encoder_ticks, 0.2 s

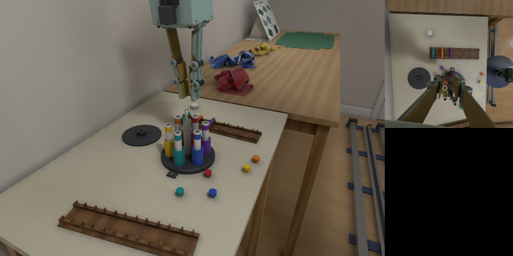R joints 8 41 101 -4 42 93, 788 -118 161, -6 -3 -100, -99 14 5, 26. Torso joints 147. Camera 497 432 407, 40 -77 -50, -89 -45 -2
2136,2511,3195,2008,2523,3108,26,147

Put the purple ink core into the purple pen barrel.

2222,2530,3191,2214,2531,2848,26,147
